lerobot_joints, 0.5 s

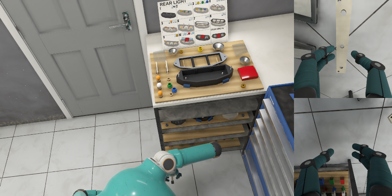R joints 2 68 -24 137 21 -64 1, 202 -318 243, 1 1 -100, 51 86 1, 45, tips 0 -32 145, 12 31 146, -12 31 146. L joints 87 23 -110 100 -148 70 135, 234 10 135, -1 1 -100, 97 23 -1, 40, tips 0 29 145, 12 -28 146, -12 -28 146. Torso joints 67. Base. Camera -404 37 2099, 55 -26 -79, -56 -82 -12
{"right_j1.pos": 2.3, "right_j2.pos": 68.3, "right_j3.pos": -24.0, "right_j4.pos": 136.5, "right_j5.pos": 20.6, "right_j6.pos": -64.2, "right_j7.pos": 1.0, "right_grip.pos": 36, "right_thumb_x.pos": 0.0, "right_thumb_y.pos": -31.9, "right_thumb_z.pos": 145.5, "right_index_x.pos": 11.5, "right_index_y.pos": 30.7, "right_index_z.pos": 146.4, "right_middle_x.pos": -11.5, "right_middle_y.pos": 30.5, "right_middle_z.pos": 146.4, "left_j1.pos": 87.3, "left_j2.pos": 22.9, "left_j3.pos": -109.6, "left_j4.pos": 100.1, "left_j5.pos": -147.8, "left_j6.pos": 70.4, "left_j7.pos": 134.8, "left_grip.pos": 32, "left_thumb_x.pos": 0.0, "left_thumb_y.pos": 29.2, "left_thumb_z.pos": 145.0, "left_index_x.pos": 11.5, "left_index_y.pos": -28.4, "left_index_z.pos": 146.3, "left_middle_x.pos": -11.5, "left_middle_y.pos": -28.4, "left_middle_z.pos": 146.1, "t1.pos": 67.5, "forward.pos": 0.0, "left.pos": 0.0, "turn_left.pos": 0.0}

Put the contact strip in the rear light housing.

{"right_j1.pos": 2.2, "right_j2.pos": 68.3, "right_j3.pos": -24.0, "right_j4.pos": 136.5, "right_j5.pos": 20.6, "right_j6.pos": -64.2, "right_j7.pos": 1.1, "right_grip.pos": 36, "right_thumb_x.pos": 0.0, "right_thumb_y.pos": -32.5, "right_thumb_z.pos": 145.5, "right_index_x.pos": 11.5, "right_index_y.pos": 30.8, "right_index_z.pos": 146.3, "right_middle_x.pos": -11.5, "right_middle_y.pos": 30.6, "right_middle_z.pos": 146.3, "left_j1.pos": 86.3, "left_j2.pos": 22.3, "left_j3.pos": -109.7, "left_j4.pos": 97.8, "left_j5.pos": -148.4, "left_j6.pos": 69.1, "left_j7.pos": 134.1, "left_grip.pos": 35, "left_thumb_x.pos": 0.0, "left_thumb_y.pos": 30.9, "left_thumb_z.pos": 145.2, "left_index_x.pos": 11.5, "left_index_y.pos": -29.9, "left_index_z.pos": 146.5, "left_middle_x.pos": -11.5, "left_middle_y.pos": -29.8, "left_middle_z.pos": 146.3, "t1.pos": 67.5, "forward.pos": -0.1, "left.pos": -0.1, "turn_left.pos": 0.0}
